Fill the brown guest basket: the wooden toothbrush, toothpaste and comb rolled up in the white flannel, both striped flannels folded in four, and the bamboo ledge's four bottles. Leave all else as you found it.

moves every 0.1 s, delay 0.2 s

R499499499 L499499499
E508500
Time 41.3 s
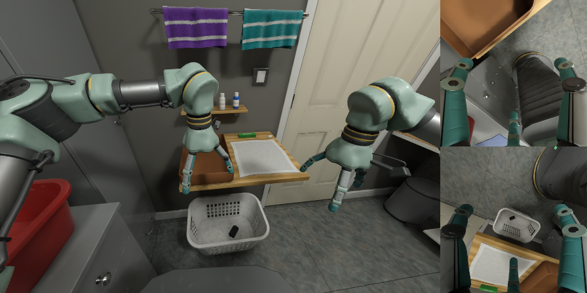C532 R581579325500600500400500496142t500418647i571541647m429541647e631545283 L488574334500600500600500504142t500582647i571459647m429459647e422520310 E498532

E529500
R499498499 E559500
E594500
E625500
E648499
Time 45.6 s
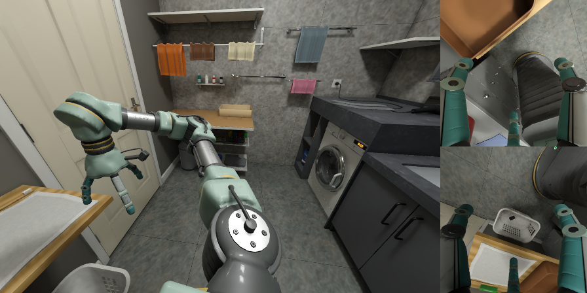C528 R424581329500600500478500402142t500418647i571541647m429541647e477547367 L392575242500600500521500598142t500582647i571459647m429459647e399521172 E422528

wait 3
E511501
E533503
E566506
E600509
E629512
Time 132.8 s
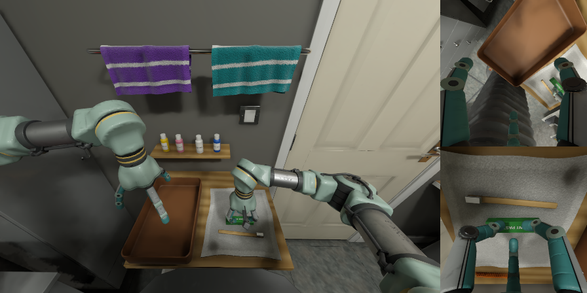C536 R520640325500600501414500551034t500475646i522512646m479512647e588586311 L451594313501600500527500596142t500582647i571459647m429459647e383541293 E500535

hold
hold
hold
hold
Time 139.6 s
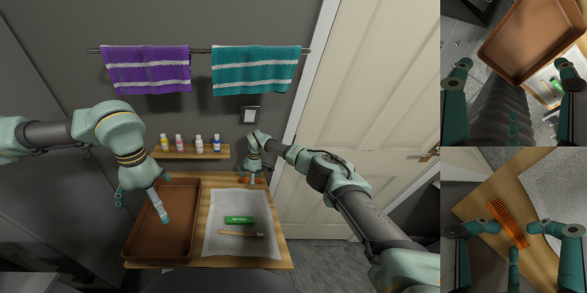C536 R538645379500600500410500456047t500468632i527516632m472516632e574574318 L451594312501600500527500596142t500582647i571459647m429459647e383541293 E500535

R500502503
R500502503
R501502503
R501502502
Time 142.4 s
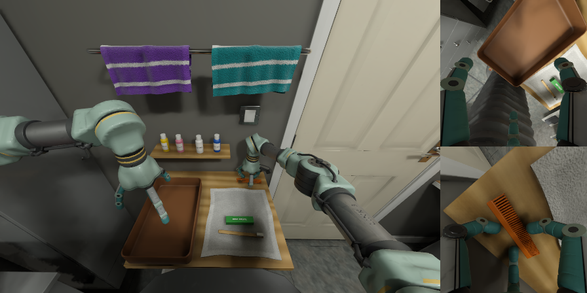C536 R538652382500600501410500456046t500469633i527515632m473516633e566578318 L451594313501600500527500596142t500582647i571459647m429459647e383541293 E500535

R501501497i500500501m504498500
Rm504498500
Rt500498500m504497500
Rm504497500
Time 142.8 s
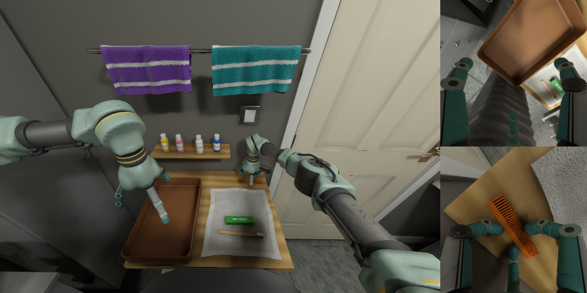C536 R538652382500600501410500456037t500475633i524514632m477513633e566578318 L451594313501600500527500596142t500582647i571459647m429459647e384541293 E500535

Rm505498500
Rm505498500
Ri500501500m505498500
Rm506498500
Rt500501500i499501500m502500499
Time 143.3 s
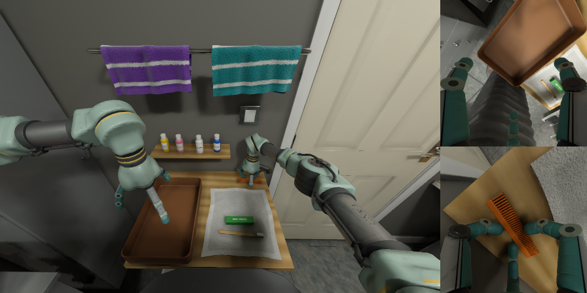C536 R538651382500600501410500456036t500473633i525513632m480510633e567578318 L451594313501600500527500596142t500582647i571459647m429459647e384541293 E500535

Rt500503499i495499499m504499498
Rt500504498i494497498m505499497
hold
Rt500502499
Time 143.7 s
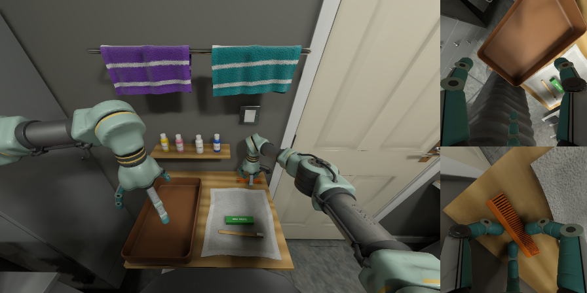C536 R538652382500600501410500456034t500475632i525514632m482509633e567578318 L451594313501600500527500596142t500582647i571459647m429459647e384541293 E500535

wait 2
R501498498
R501495498
R501491498
R501487497
R501486496i494498498
R501486493
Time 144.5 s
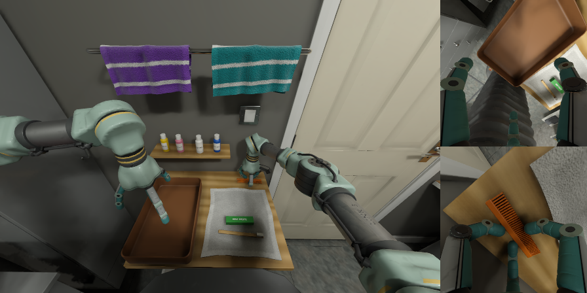C536 R538651382500600500410500456032t500476631i525513632m482508632e567577318 L451594313501600500527500596142t500582647i571459647m429459647e383541293 E500535

R501487490
R500488488
R500491490
hold
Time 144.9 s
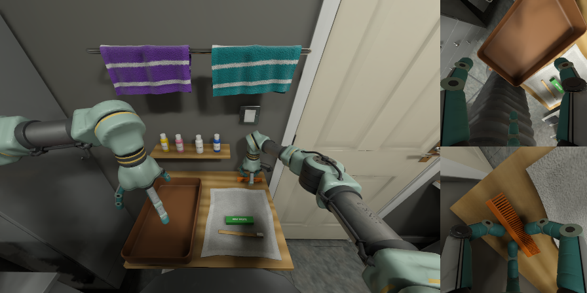C536 R538647381500600501410500456031t500476631i525513632m483508632e570575318 L451594312501600500527500596142t500582647i571459647m429459647e383541293 E500535

hold
hold
hold
R499496493
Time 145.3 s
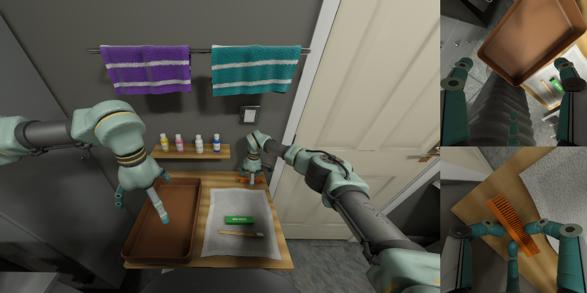C536 R538646379500600501410500456031t500476631i525514632m483508632e573574318 L451594312501600500527500596142t500582647i571459647m429459647e383541293 E500535

R497493486
R494490477
R492489469
R489491464
R488494462
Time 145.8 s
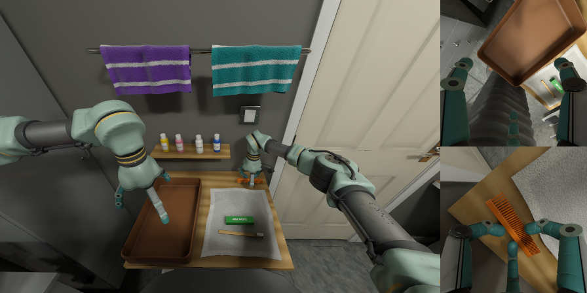C536 R537644375500600501410500456031t500476631i525514632m483508632e576574317 L451594312501600500527500596142t500582647i571459647m429459647e383541293 E500535

R485497461499499500500
R484498460
R482498460499498500500
R482498460
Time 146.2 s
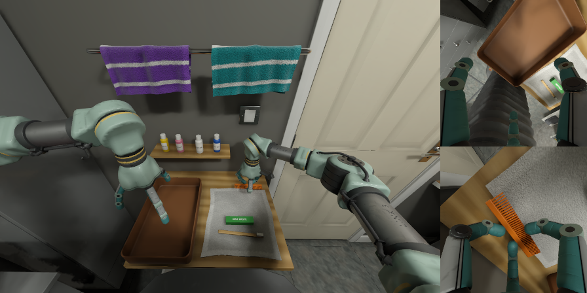C536 R533642364500600501410500456031t500476631i525514632m483508632e583573316 L451594312501600500527500596142t500582647i571459647m429459647e383541293 E500535

R481498460500498501500
R482499460
R483499461500498500500
R484499462
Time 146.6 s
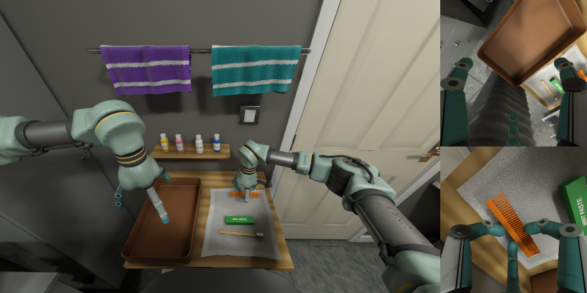C536 R527642352500600501411500454031t500476631i525514632m483508632e586574314 L451594312501600500527500596142t500582647i571459647m429459647e383541293 E500535

R487499464499498500500
R489499465e501508498
R491500465e502510497
R492501466
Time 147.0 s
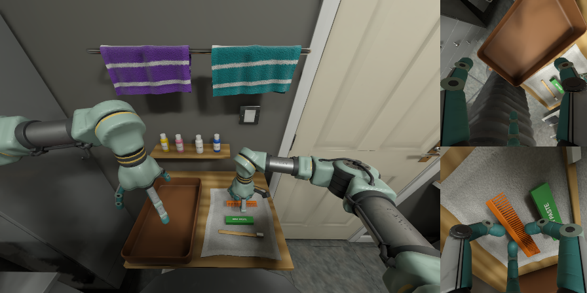C536 R522642341500600501412500453031t500476631i525514632m483508632e587575314 L451594313501600500527500596142t500582647i571459647m429459647e383541293 E500535

R494502470
R496503475
R498505484
R499506491
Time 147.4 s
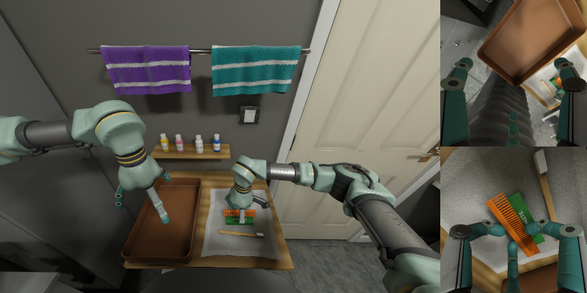C536 R520643332500600500412500452031t500476631i525514632m483508632e587578313 L451594313501600500527500596142t500582647i571459647m429459647e383541293 E500535

R500506496
R500505498
hold
hold
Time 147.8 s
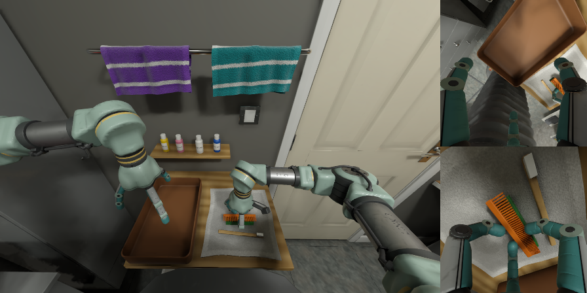C536 R519645329500600500412500452031t500476631i525514632m483508632e587580313 L451594313501600500527500596142t500582647i571459647m429459647e383541293 E500535

Rm504500498
hold
R501500499
hold
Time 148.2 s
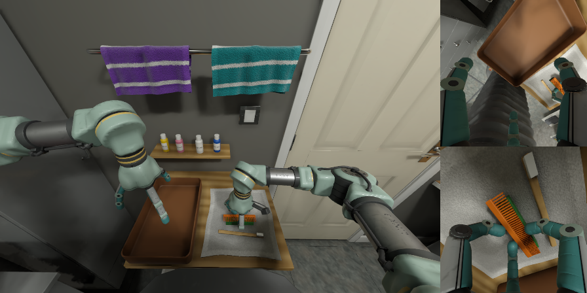C536 R519645329500600500412500452031t500476631i525514632m483508632e587580313 L451594313501600500527500596142t500582647i571459647m429459647e383541293 E500535

Rm503500499
Rt500492506i503503506m494506507
Rt500471515i521513514m473518515
Rt500460514i532519513m457527514
R501502499t500462508i537522510
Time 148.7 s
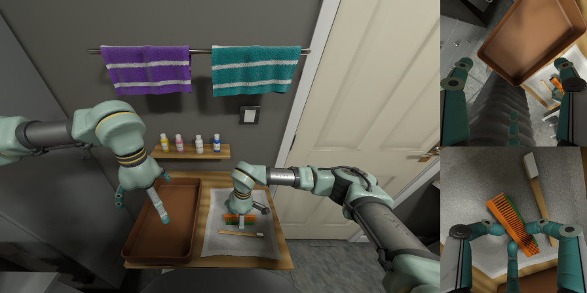C536 R519645329500600500412500452037t500472635i526515634m480510635e587580312 L451594313501600500527500596142t500582647i571459647m429459647e383541293 E500535

R500501500501500500500t500477501i522513501m477514500
Ri512507499
Ri502501499
hold
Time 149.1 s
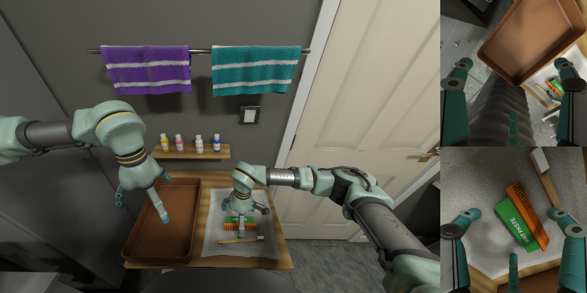C536 R519646329500600500412500452122t500431647i561535647m441534647e587581312 L451594313501600500527500596142t500582647i571459647m429459647e383541293 E500535

Ri499499500
hold
hold
hold
hold
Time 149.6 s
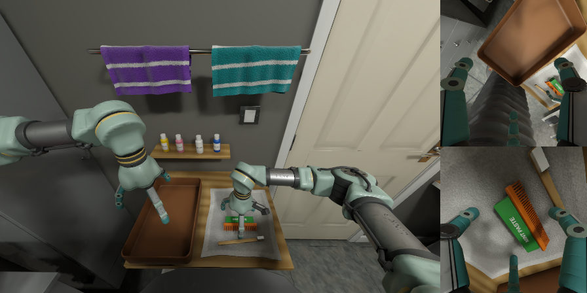C536 R519646329500600500412500452128t500428646i563536646m438536646e587581313 L451594313501600500527500596142t500582647i571459647m429459647e383541293 E500535

hold
R501498498
hold
R501497498
R501496498
R501496498
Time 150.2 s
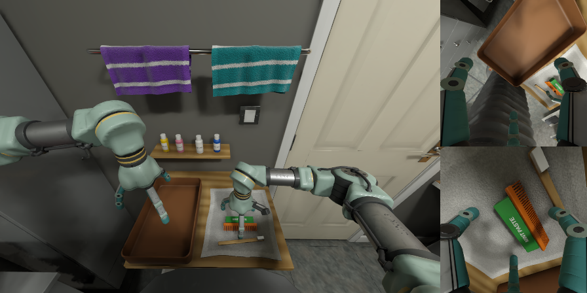C536 R519646329500600500412500452128t500428646i563536646m438536646e587580312 L451594313501600500527500596142t500582647i571459647m429459647e383541293 E500535

R502496498
R502496498
hold
R501496498
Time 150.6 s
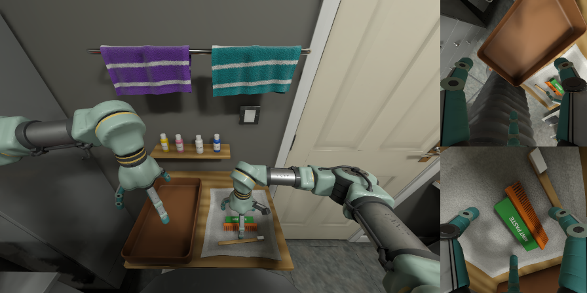C536 R519645328500600500412500452128t500428646i563536646m438536646e588580312 L451594313501600500527500596142t500582647i571459647m429459647e383541293 E500535

R501497497
R501496497
hold
R501496498
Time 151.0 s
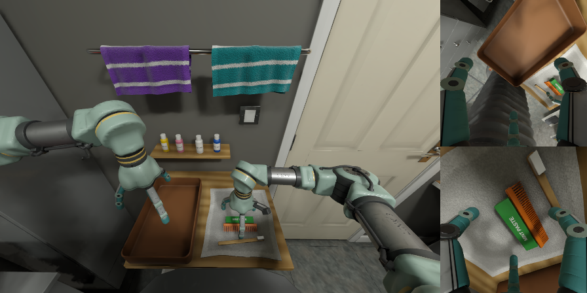C536 R520644328500600500412500452128t500428646i563536646m438536646e588580312 L451594313501600500527500596142t500582647i571459647m429459647e383541293 E500535

R501496498
R502496498
R502496498
R501497498
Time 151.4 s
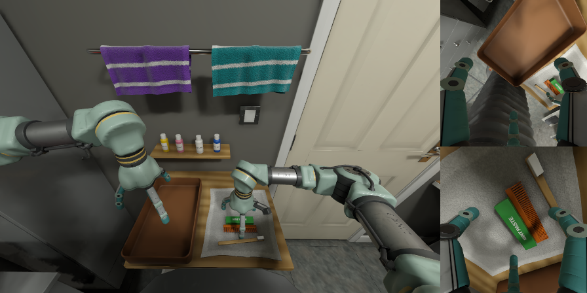C536 R520643328500600500412500452128t500428646i563536646m438536646e588579312 L451594313501600500527500596142t500582647i571459647m429459647e383541293 E500535

hold
hold
hold
hold
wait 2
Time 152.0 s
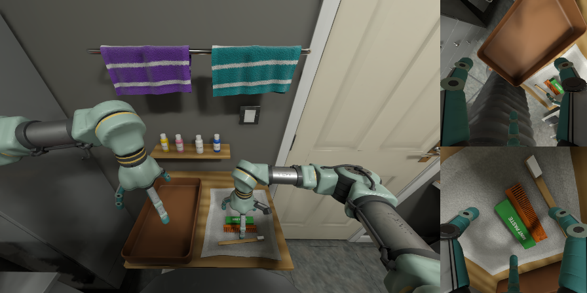C536 R520643327500600500412500452128t500428646i563536646m438536646e588579312 L451594313501600500527500596142t500582647i571459647m429459647e383541293 E500535

hold
hold
Ri500500501
Rt500497501i502502501m497501501
Rt500493501i505503501m494503501
Rt500492500i507504500m493504500
Rt500494500i506503500m495503500
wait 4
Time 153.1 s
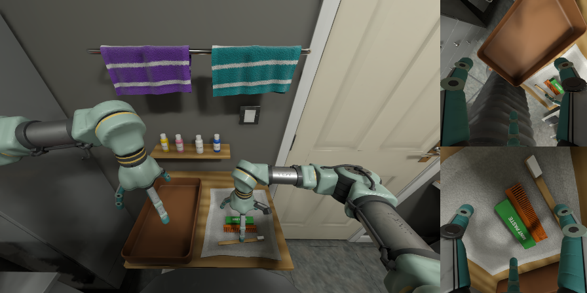C536 R520643327500600500412500452142t500418647i571541647m429541647e588579312 L451594313501600500527500596142t500582647i571459647m429459647e383541293 E500535

R501499493
R502500488500499500500
R502501484
R502503485500498500500
R502504489
R501506494
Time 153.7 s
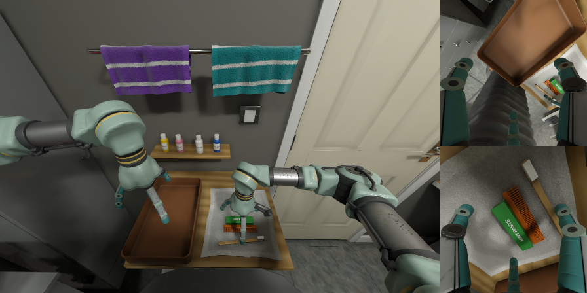C536 R520643325500600500412500452142t500418647i571541647m429541647e589579312 L451594313501600500527500596142t500582647i571459647m429459647e383541293 E500535

R501506497
R500506499
R500505500
R500504500
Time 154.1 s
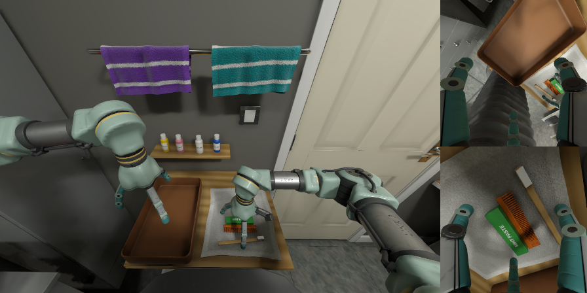C536 R521645323500600500413500451142t500418647i571541647m429541647e590581312 L451594313501600500527500596142t500582647i571459647m429459647e383541293 E500535

hold
R501501499
hold
hold
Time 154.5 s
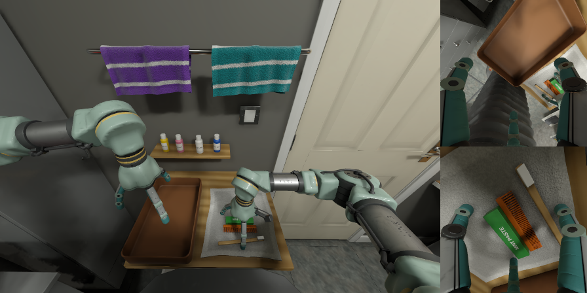C536 R520647323500600500413500451142t500418647i571541647m429541647e589582311 L451594313501600500527500596142t500582647i571459647m429459647e383541293 E500535

hold
R501499501
R501499503
R501499507
R500498509
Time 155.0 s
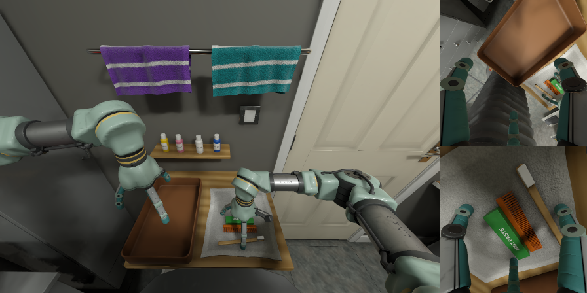C536 R521647323500600500413500451142t500418647i571541647m429541647e589582311 L451594313501600500527500596142t500582647i571459647m429459647e383541293 E500535

R500498512
R500498512
R500499513
R501499512
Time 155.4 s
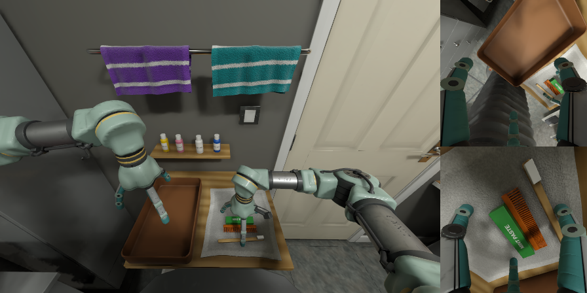C536 R521647326500600500413500451142t500418647i571541647m429541647e589581312 L451594313501600500527500596142t500582647i571459647m429459647e383541293 E500535

R501499512
R501498511
R501498509
R501498507
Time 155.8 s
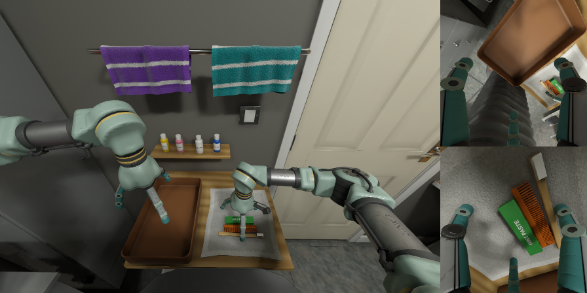C536 R521647330500600500413500451142t500418647i571541647m429541647e588581312 L451594313501600500527500596142t500582647i571459647m429459647e383541293 E500535

hold
Ri499500500
R500499500
hold
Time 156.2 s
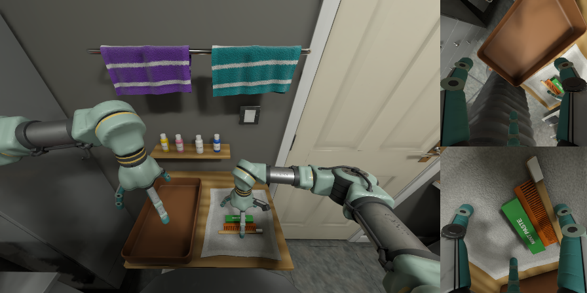C536 R521647333500600500413500451142t500418647i572541647m429541647e588580312 L451594313501600500527500596142t500582647i571459647m429459647e383541293 E500535

hold
hold
hold
hold
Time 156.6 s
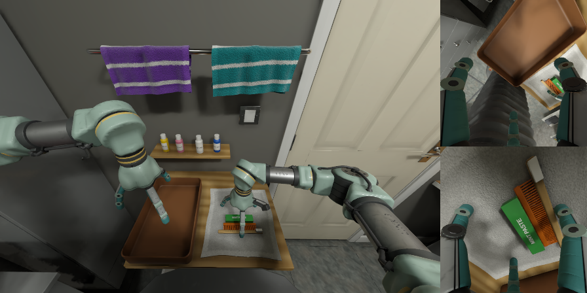C536 R521647333500600500413500451142t500418647i571541647m429541647e588580312 L451594313501600500527500596142t500582647i571459647m429459647e383541293 E500535

R501499502
R501499506
R501499510
R501498511
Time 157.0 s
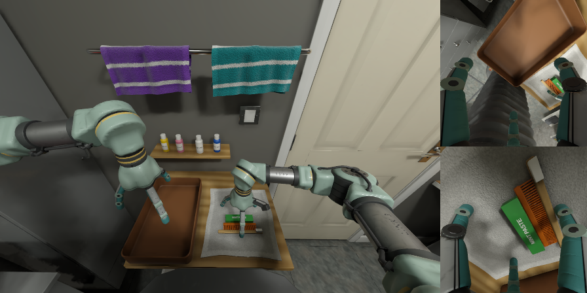C536 R521647333500600500413500451142t500418647i571541647m429541647e587580312 L451594313501600500527500596142t500582647i571459647m429459647e383541293 E500535

R501499508
R500499504
R500499501
hold
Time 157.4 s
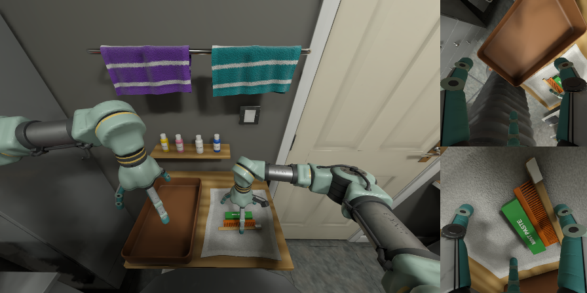C536 R521647336500600500413500451142t500418647i571541647m429541647e587580313 L451594313501600500527500596142t500582647i571459647m429459647e383541293 E500535

Ri499499500
hold
hold
hold
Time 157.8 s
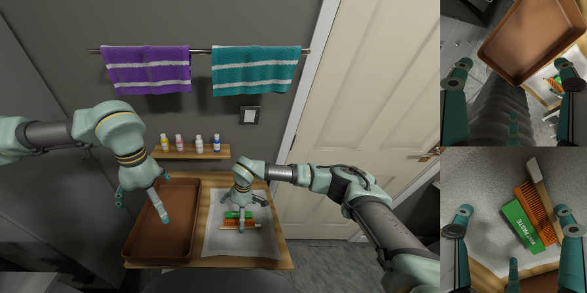C536 R521647337500600500413500451142t500418647i571541647m429541647e587580313 L451594313501600500527500596142t500582647i571459647m429459647e383541293 E500535

hold
R501494497t500508500i492496500m507496500
R501490496499500500500t500512500i489494500m510494500
R500489495497500500500i489494500m510495499
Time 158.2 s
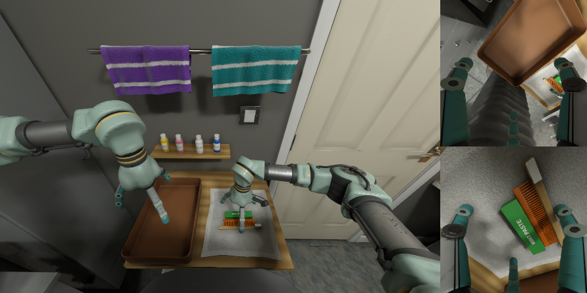C536 R521647337500600500413500451142t500418647i571541646m429541647e587580313 L451594313501600500527500596142t500582647i571459647m429459647e383541293 E500535

R499492495495500500500t500508499i490494500m509495499
R498496495494500500500t500506500i490494500m510495500
R498498495493500500500t500505500i489494500m510494500
Rt500506500i490494500m511494500
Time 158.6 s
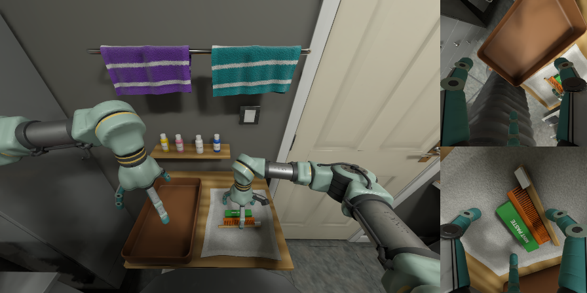C536 R520644335500600497413499451117t500432647i557533647m443533646e587578313 L451594313501600500527500596142t500582647i571459647m429459647e383541293 E500535

Rt500507500i490494500m510494500
R500499498t500508500i490494500m510494500
Rt500508500i490494500m510494500
Rt500509500i490494500m510494500
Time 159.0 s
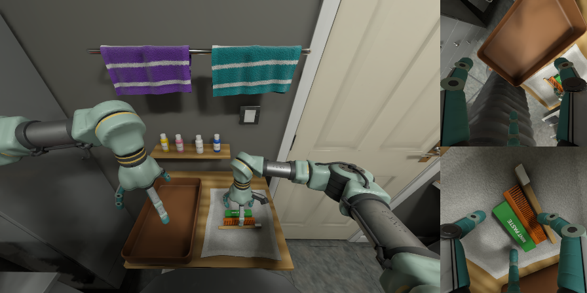C536 R520644334500600492413496451096t500439647i546527647m454527647e585578314 L451594313501600500527500596142t500582647i571459647m429459647e384541293 E500535

Rt500509500i496498500m509495500
Rt500509500i496498500m504497500
Rt500511500i497498500m503498500
Rt500505499i493496498m507496498
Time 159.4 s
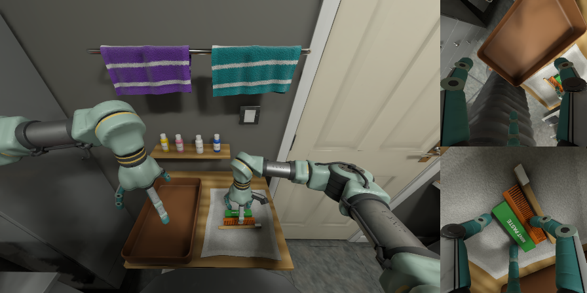C536 R520644334500600492413496451070t500451647i535520647m466520647e585578314 L451594313501600500527500596142t500582647i571459647m429459647e383541293 E500535

Rt500518495i476486491m524486491
Rt500503500i499499500m501499500
Rt500513497i490494497m509495497
Rt500496502i512508504m486509504
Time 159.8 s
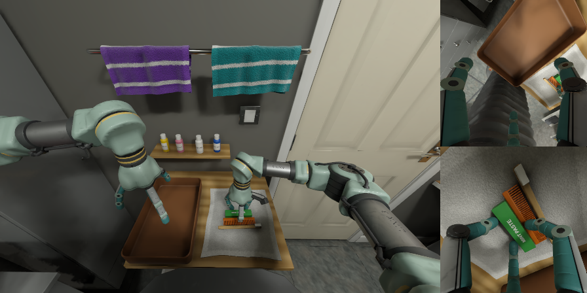C536 R520644334500600492413496451039t500466645i522512643m479512643e585578314 L451594313501600500527500596142t500582647i571459647m429459647e383541293 E500535

Ri509506503m491506503
Ri511506503m490506503
Ri504502501
Rm499500500
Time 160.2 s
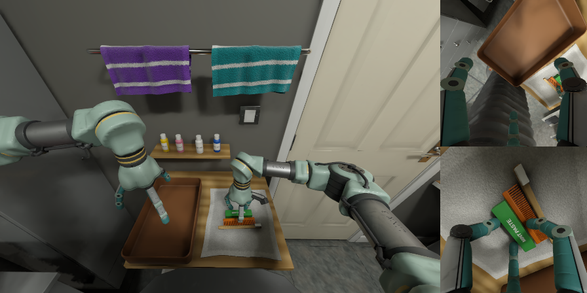C536 R520644334500600492413496451055t500464646i530518647m470518647e585578314 L451594313501600500527500596142t500582647i571459647m429459647e383541293 E500535

hold
Ri499500500
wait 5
R501500499
R501502499
R501503499
R501504499
hold
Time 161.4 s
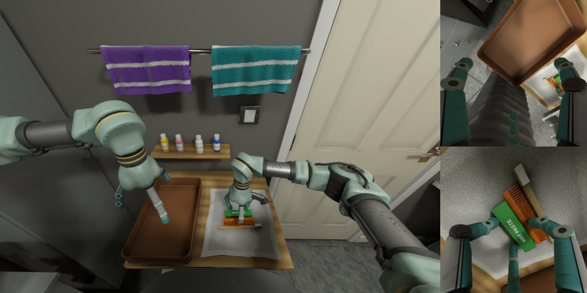C536 R520645334500600492413496451058t500463646i532519647m468518647e585579314 L451594313501600500527500596142t500582647i571459647m429459647e383541293 E500535

hold
hold
hold
Ri500499499
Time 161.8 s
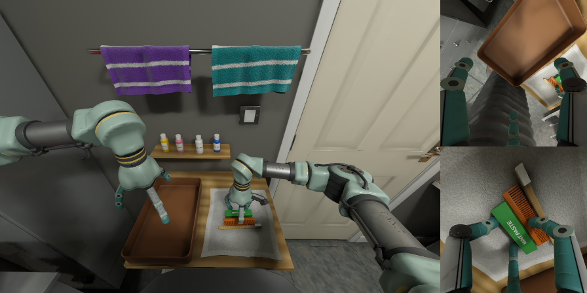C536 R520646334500600492413496451058t500463646i532519647m468518647e585579314 L451594313501600500527500596142t500582647i571459647m429459647e383541293 E500535

hold
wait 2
R500499500t500508500i493496500m508496499
R500498500t500512500i490495500m511494499
Rt500512500i490495501m511494500
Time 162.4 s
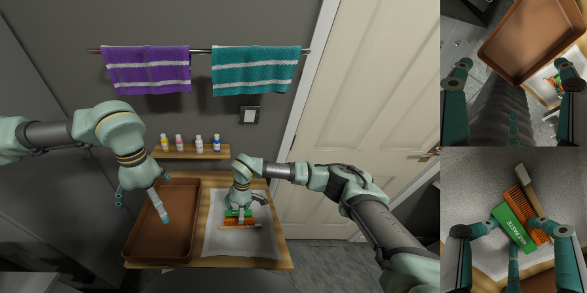C536 R520646334500600492413496451058t500463646i532518646m468518647e585579314 L451594313501600500527500596142t500582647i571459647m429459647e383541293 E500535

Rt500501500i499500500m501500500
Rt500504498i495497498m505497498
R501499499t500507497i491495496m509495496
Rt500507498i492495497m508495497
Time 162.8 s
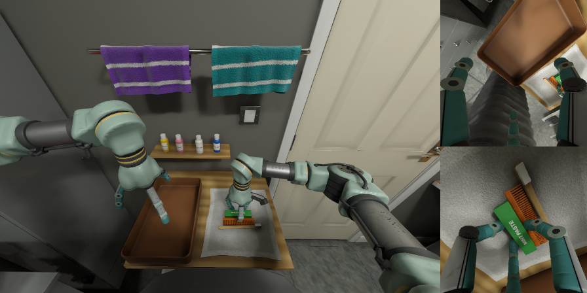C536 R520646335500600492413496451037t500474647i524514647m477513647e585579314 L451594313501600500527500596142t500582647i571459647m429459647e383541293 E500535

Rm506498499
Ri492495497m504501499
hold
hold
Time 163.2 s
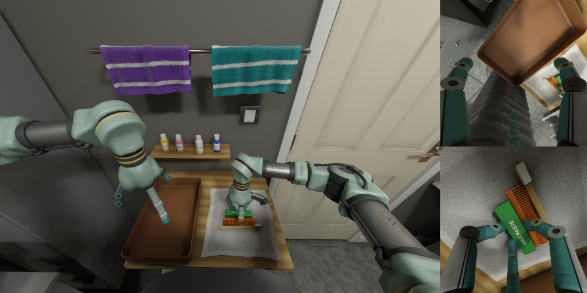C536 R520646334500600492413496451031t500477645i523513646m480509645e585579314 L451594313501600500527500596142t500582647i571459647m429459647e383541293 E500535

Rm505501499
Rm505502499
hold
hold
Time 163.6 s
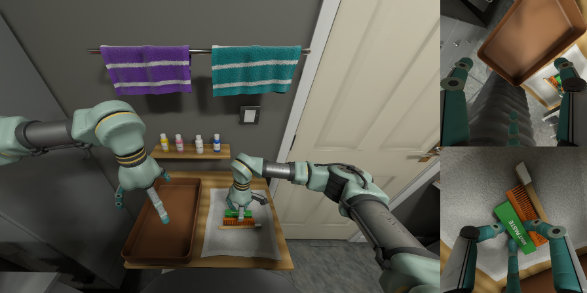C536 R520646335500600492413496451031t500478645i523513646m481510645e585579314 L451594313501600500527500596142t500582647i571459647m429459647e383541293 E500535

R501493499
R501488498
R501487495
R500490490502499500500
